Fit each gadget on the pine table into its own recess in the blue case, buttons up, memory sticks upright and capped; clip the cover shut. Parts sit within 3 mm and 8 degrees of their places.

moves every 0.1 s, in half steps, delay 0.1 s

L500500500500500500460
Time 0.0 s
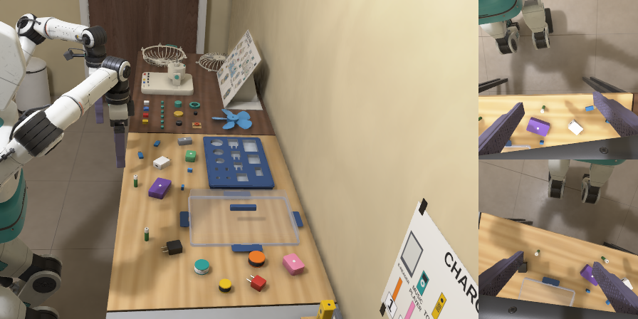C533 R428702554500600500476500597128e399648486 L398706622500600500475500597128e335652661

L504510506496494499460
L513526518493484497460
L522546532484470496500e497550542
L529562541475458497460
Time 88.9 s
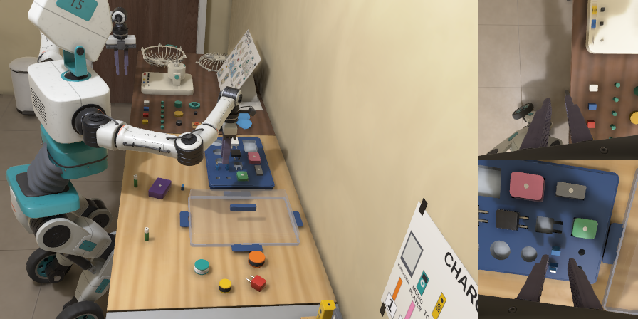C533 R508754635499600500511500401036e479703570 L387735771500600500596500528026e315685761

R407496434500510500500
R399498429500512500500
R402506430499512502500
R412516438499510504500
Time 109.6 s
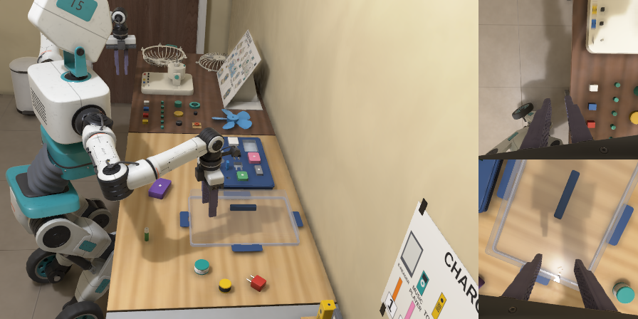C533 R498752556504600504534502406060e431700517 L387735771500600500596500528026e315685761

R495500374495508502500e469500490
R497504379495508502500e477498493
R497510390497506503500
R498520409497504503500
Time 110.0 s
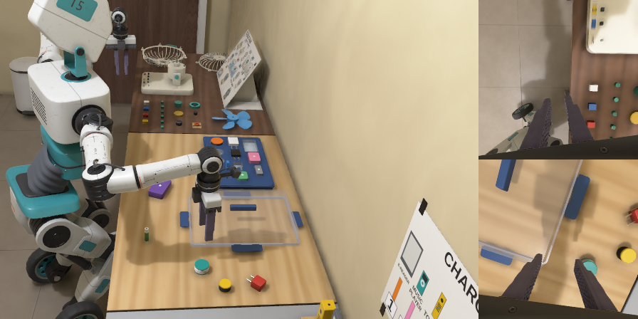C533 R497753528501600502529501404060e423699514 L387735771500600500596499528026e315685761

R499534431496504500500
R498540454496504500500
R499538476
R501528492
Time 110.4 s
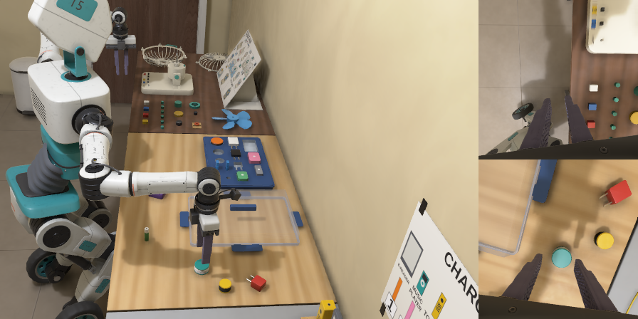C533 R496759512500600500525500403060e421699514 L387735771500600500596500528026e315685761

R501512498
hold
hold
R500512500
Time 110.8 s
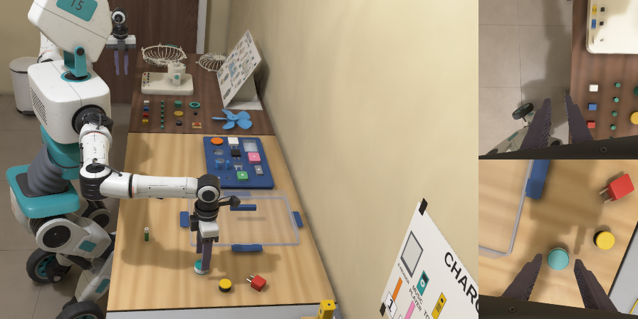C533 R496763511500600500525500403060e421699514 L387735771500600500596500528026e315685761

R500522500
R497524501
R499522502
R500514500
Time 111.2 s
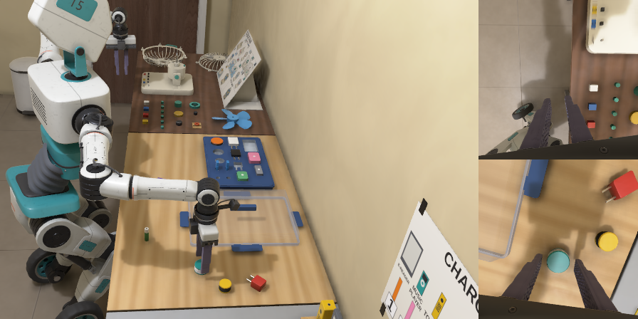C533 R496767511500600500525500403060e421699514 L387735771500600500596500528026e315685761

hold
hold
R500500500500500500472
hold
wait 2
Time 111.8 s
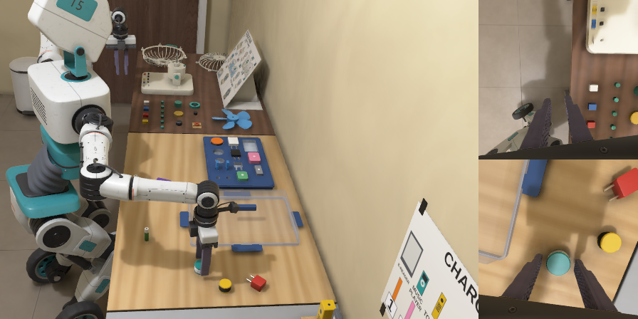C533 R496768511500600500525500403060e421699514 L387735771500600500596500528026e315685761

hold
hold
R500496500
R500476500e498508499
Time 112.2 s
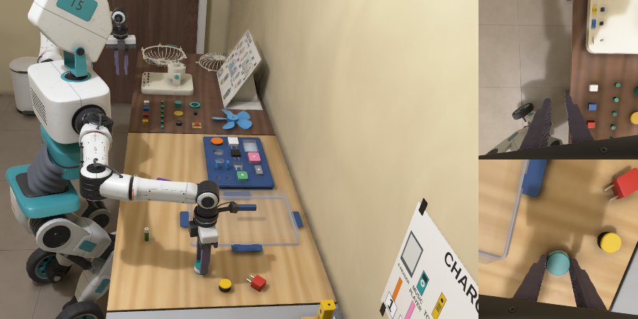C533 R496768511500600500525500403042e421699514 L387735771500600500596500528026e315685761

R499456504500498500500
R501438515500492500500
R501432524500488500500
R502440539502486501500
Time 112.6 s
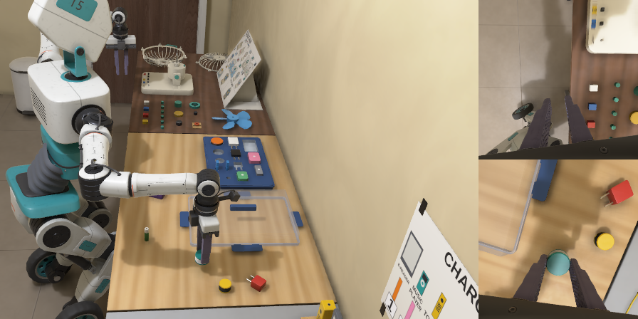C533 R496758513500600500529500404042e421699514 L387735771500600501596500528026e315685761

R503456555501486503500
R504472574499482502500
R504486591500480500500
R503494608502476501500e531508510
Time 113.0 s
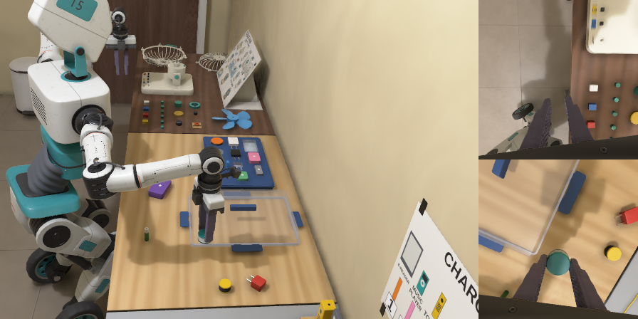C533 R497749527500600499541499409042e424698515 L387735771500600501596500528026e315685761

R506498618502472501500e543516512
R507500622502470501500
R506500624502468501500
R504502624500466500500
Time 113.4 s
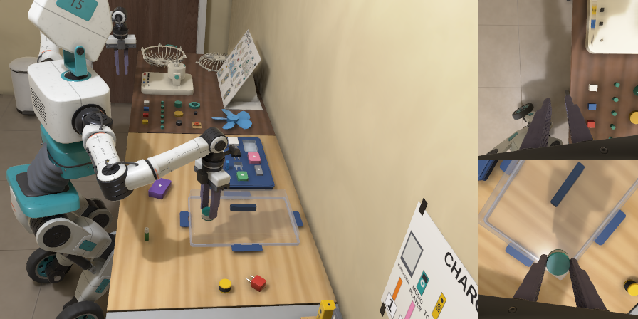C533 R498748553500600500560500420042e433700517 L387735771500600501596500528026e315684761

R506500624500466500500
R507500622502466501500
R505500622502466501500
R504500624502466501500
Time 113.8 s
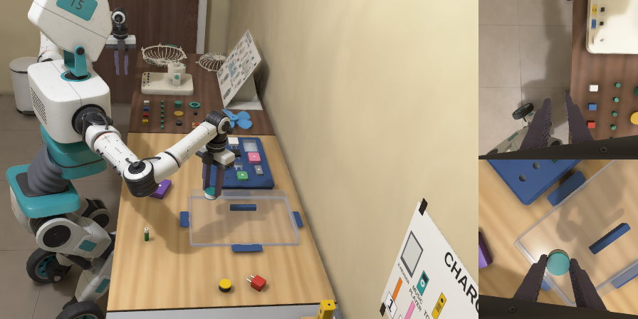C533 R499749580500600499578500438042e449702526 L387735771500600501596500528026e315684761

R506500624502464501500
R507500622502464501500
R507500622501466498500
R507500622501468498500e559502593
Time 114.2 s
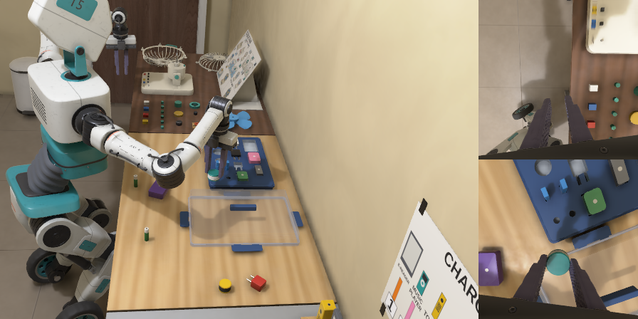C533 R501749608499600500592501461042e466706543 L387735771500600501596500528026e315684761

R506500624503468499500e550482594
R506498624503468499500e538472596 Le500498500
R504498624503468499500e532468602
R505500622501472498500e524472606
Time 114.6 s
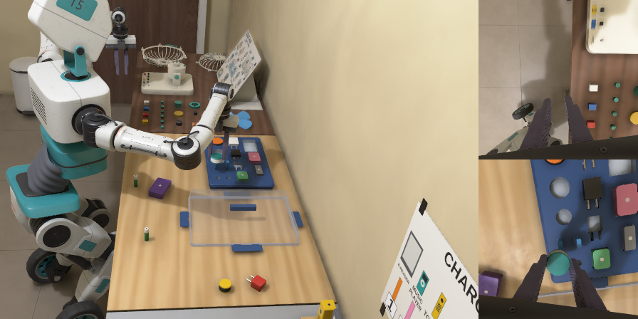C533 R502749635499600499599501485042e477703564 L387735771500600501596500528026e315684761

R508500619501474498500e516480609
R506508607503476499500
R505518592503480499500
R505530570503486499500
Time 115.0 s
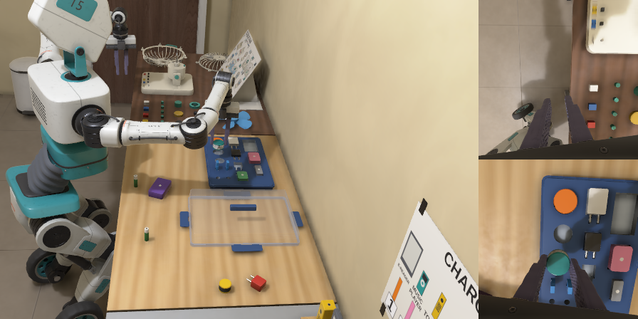C533 R503750660499600499600501505042e481699588 L387735771500600501596500528026e315685761

R503542548503490499500
R501544524502494501500
R502536507500496500500
R502520501
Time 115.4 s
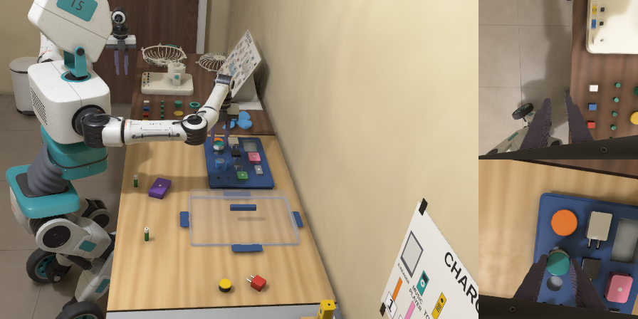C533 R504758669499600500599501512042e481702598 L387735771500600501596500528026e315685761

R500506500
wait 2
R500500500
R501504498
R501508498
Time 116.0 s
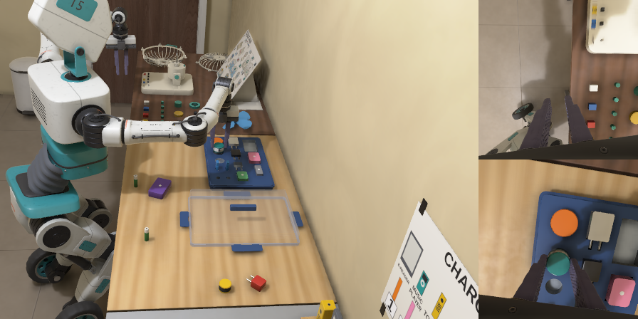C533 R504760669500600499599500512042e481703598 L387735771500600500596500528026e315685761

R500510500
R500510500
R500510500
R500510500
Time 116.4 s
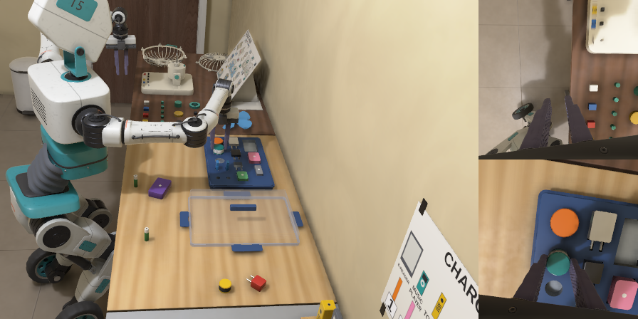C533 R504762669500600499599500512042e481704598 L387735771500600500596500528026e315685761

R500510500
R500510500
R500510500
R502508501
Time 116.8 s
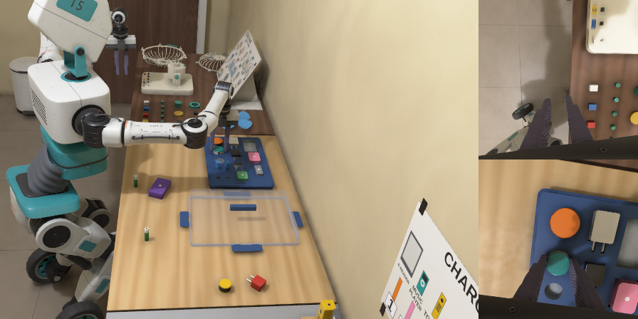C533 R504764669500600499599500512042e481705598 L387735771500600500596500528026e315685761

R502506501
R500502500
hold
hold
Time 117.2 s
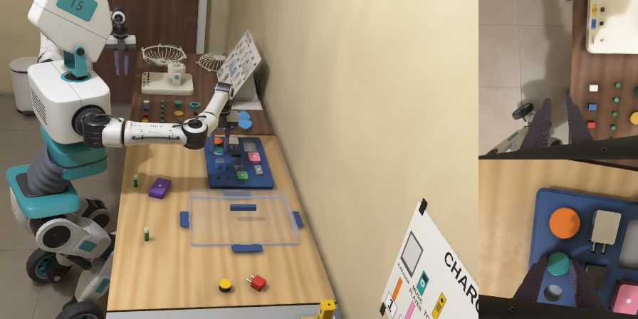C533 R504765669500600499599500512042e481705598 L387735771500600500596500528026e315685761

R500500500502500501524
hold
hold
hold
hold
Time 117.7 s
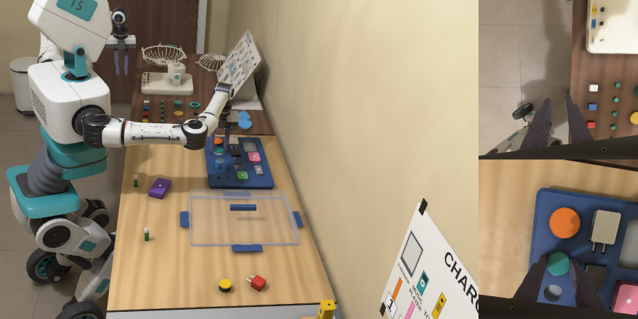C533 R504765669499600500599500512042e481706597 L387735771500600500596500528026e315685761

hold
R500498500
R499484497
R496470494500498500500
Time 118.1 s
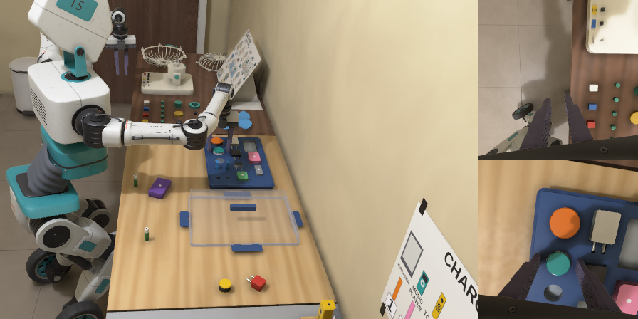C533 R504765669499600500599501512066e481706597 L387735771500600500596500528026e315685761

R483470478500492500500
R466480459500486504500
R449488438503474510500
R436494422504462512500
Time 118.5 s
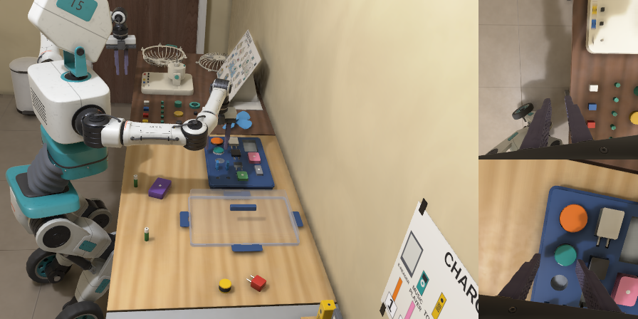C533 R500759664499600501598501518066e481704592 L387735771500600500596500528026e315685761

R427498412507452516500
R423500406509446516500
R421500403511444517500
R419500403514442518500
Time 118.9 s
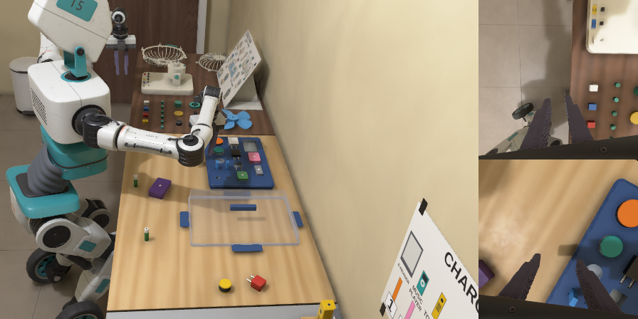C533 R484758645489599504586508550066e479706570 L387735771500600500596500528026e315685761

R419500403514442518500
R421500405515444516500
R425502411515448516500
R432502416516454515500
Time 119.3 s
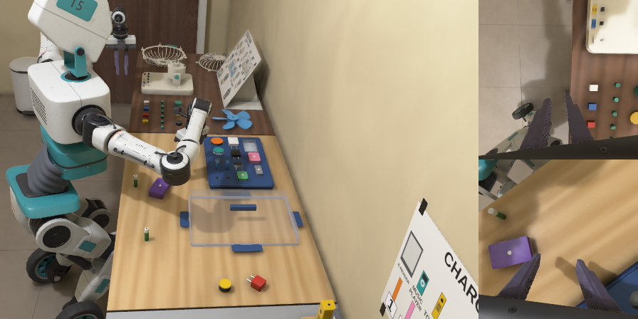C533 R467758624475597508556508582066e469708547 L387735771500600500596500528026e315685761

R442504428513464511500
R451508443510474508500
R466514461506482507500
R480516475505490504500
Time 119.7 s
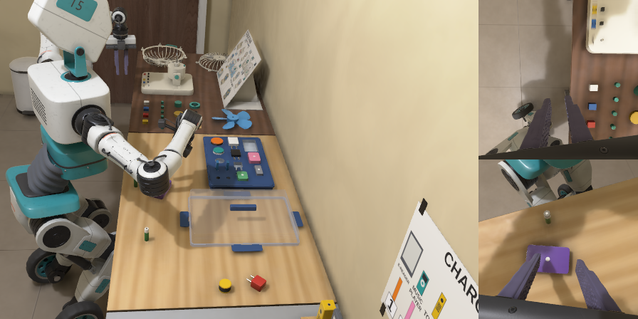C533 R454759609466594510531501595066e455705531 L387735771500600500596500528026e315685761

R490512488
R497504497499498502500
hold
hold
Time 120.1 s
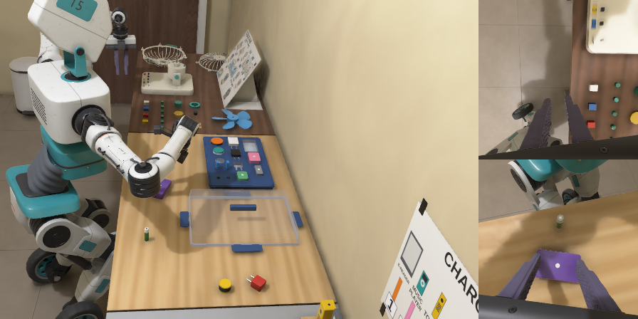C533 R451762605464593510526500597066e451704528 L387735771500600500596500528026e315685761

R501500498500500500540
R500500500500500500540
R502500501500500500540
R502500501500500500540
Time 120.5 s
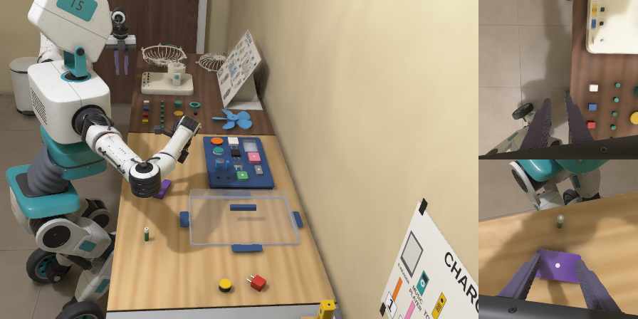C533 R451762605464593509526500597066e451704528 L387735771500600500596500528026e315685761

R500500500500500500525
hold
hold
hold
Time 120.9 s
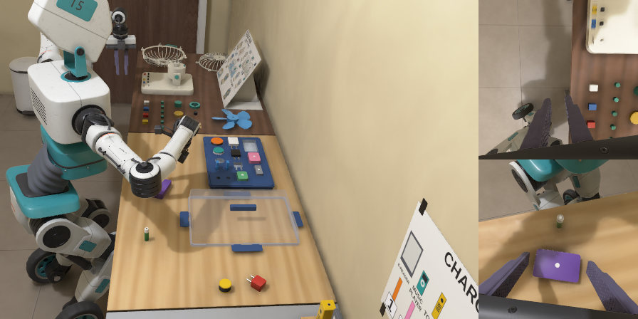C533 R451762605463593509525500597110e452704528 L387735771500600500596500528026e315685761

R500502500
R500510500
R500520500
R500524500
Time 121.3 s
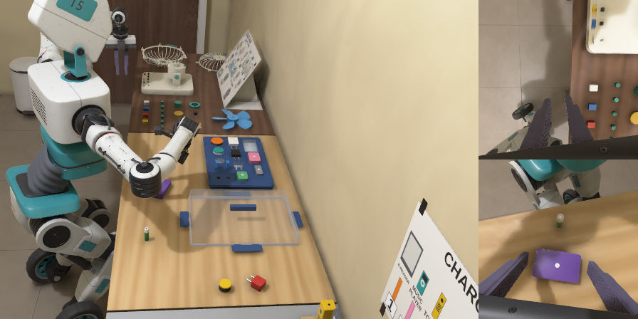C533 R451763605463593509525500597110e452704528 L387735771500600500596500528026e315685761

R502522501
R500514500
hold
hold
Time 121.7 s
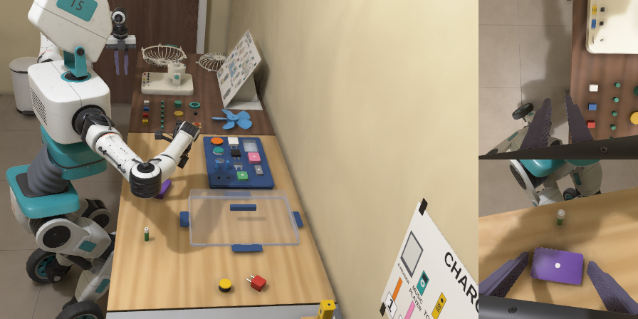C533 R451767606463593509525500597110e452705528 L387735771500600500596500528026e315685761

hold
R500500500501500498470
hold
hold
hold
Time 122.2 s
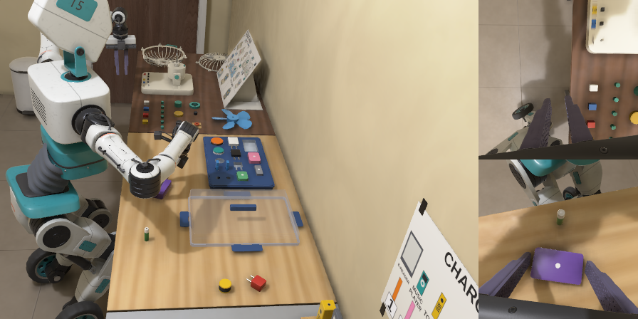C533 R451767605464593510526500597092e451705528 L387735771500600500596500528026e315685761

hold
hold
R502486501500502500500
R502464501500506500500
R508442507500516500500
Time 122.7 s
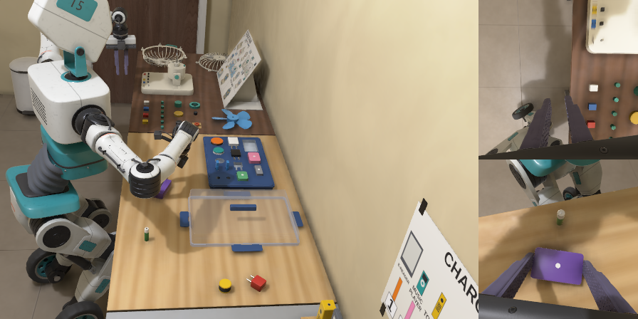C533 R451766606464593510526500597091e451705528 L387735771500600500596500528026e315685761

R517430517499528502500
R533434532499538502500
R547450544500544500500
R560470557502552501500
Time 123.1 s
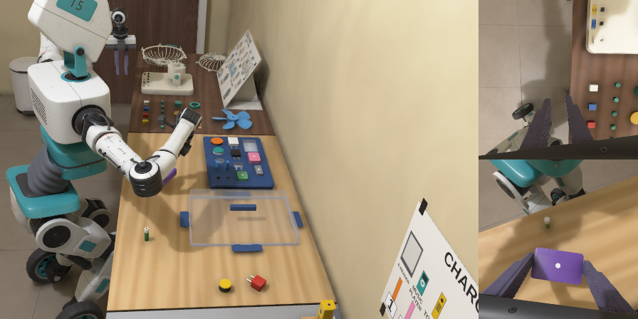C533 R455753609467593516545500589091e453704529 L387735771500600501596500528026e315685761

R572486570502562501500e532500529 Le498500499
R580496576500568500500
R584498577501574498500
R581500578501576498500
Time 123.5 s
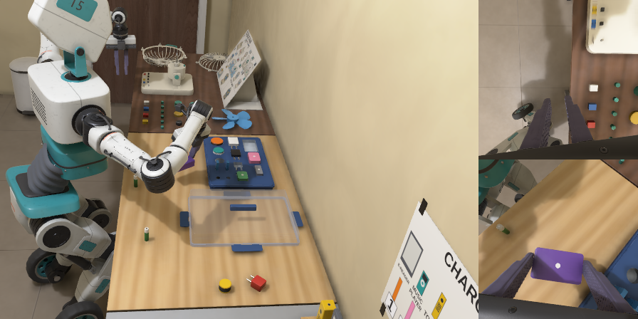C533 R471748624476593529579501561091e460705536 L387735771500600501596500528026e315685761

R580500576501576498500
R578500575501578498500
R578500575501578498500
R578498575501576498500
